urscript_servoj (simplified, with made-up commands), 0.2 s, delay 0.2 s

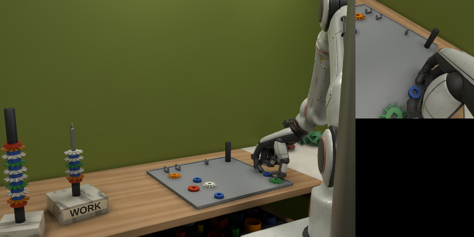R joints 39 28 112 52 44 -104, 571 -219 7, -2 21 -98, 99 11 0, 23, tips 24 36 155, 24 97 157, 9 62 105, -14 57 94, -30 56 85. Torso joints 460. Base. Camera -384 588 448, 89 -42 -19, -43 -90 -1
servoj([0.6744, 0.4800, 1.9565, 0.9106, 0.7619, -1.8112])
rq_move(213)
set_thumb([0.024, 0.036, 0.155])
set_index([0.024, 0.097, 0.157])
set_middle([0.009, 0.062, 0.105])
set_ring([-0.014, 0.057, 0.094])
set_little([-0.030, 0.056, 0.085])
set_torso([0.460])
set_base([0.000, 0.000, 0.0000])

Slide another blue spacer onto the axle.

servoj([0.6749, 0.4852, 1.9593, 0.9234, 0.7567, -1.8238])
rq_move(229)
set_thumb([0.025, 0.040, 0.155])
set_index([0.025, 0.088, 0.157])
set_middle([0.009, 0.061, 0.105])
set_little([-0.031, 0.056, 0.084])
set_base([0.000, 0.000, -0.0001])
